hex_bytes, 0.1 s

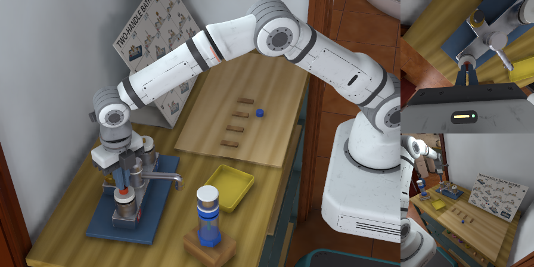R -218 1088 1095, -1 100 0, 74 0 67, 5. Camera 1230, -2 65 76, 100 3 0

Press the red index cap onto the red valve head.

8007FF810800800800EDF
